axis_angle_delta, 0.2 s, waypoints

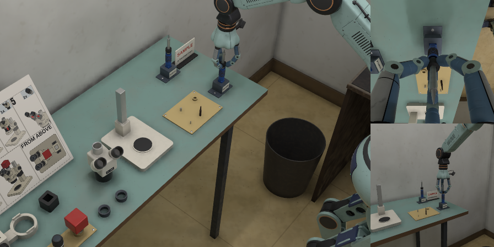R 583 -113 923, 0 0 -100, -72 70 0, 15, tips 0 -14 146, 15 8 146, -13 8 146. Camera 82 1291 2156, 28 -63 -72, -90 -44 3

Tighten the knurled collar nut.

position: 0.0 0.0 0.0; rotation: 0.00 0.00 -1.00 51.8; gripper: 0.0; thumb: 0.0 1.3 -0.7; index: -1.7 -0.8 -0.9; middle: 1.6 -1.0 -1.0
